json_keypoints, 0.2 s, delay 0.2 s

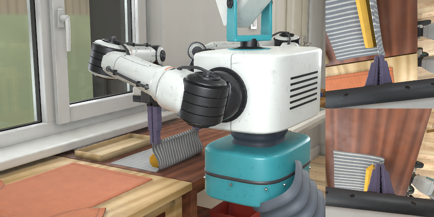R 436 -345 100, -1 0 -100, -100 -1 1, 2. L 433 -100 99, -1 0 -100, -100 -1 1, 2. Base. Camera -449 1046 448, 59 -79 -17, -80 -59 -2
{"right": {"points": [436.9, -345.1, 220.2, 447.2, -345.0, 100.1, 425.0, -345.4, 100.2]}, "left": {"points": [434.0, -99.9, 219.4, 421.8, -100.6, 99.5, 443.9, -100.3, 99.3]}, "base": [0.0, 0.0, 0.000]}

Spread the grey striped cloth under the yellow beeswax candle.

{"right": {"points": [496.1, -344.8, 186.7, 506.4, -345.1, 66.7, 486.4, -345.4, 66.7]}, "left": {"points": [493.0, -99.3, 185.0, 482.9, -99.8, 65.0, 502.9, -99.5, 65.0]}}
